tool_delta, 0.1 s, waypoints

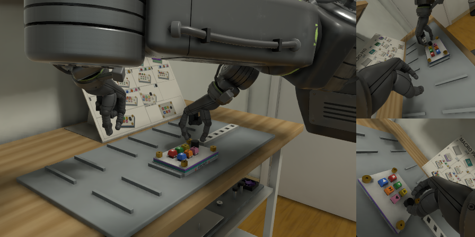R 51 293 791, -1 100 0, -92 -1 39, 27, tips 12 20 104, 20 59 105, 6 59 105, -8 34 55, -18 33 50. L -125 222 638, 0 100 0, -32 0 -95, 11, tips 12 -23 104, 12 -56 105, 6 -36 62, -8 -33 56, -18 -33 50. Base. Camera 361, 1 30 95, 100 -3 0

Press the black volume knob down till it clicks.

R500500497501499500501t500500500i500500500m499500500r500499500l500500500 L500500500500500500499t500500500i501501500m500500499l500501499 B500500500
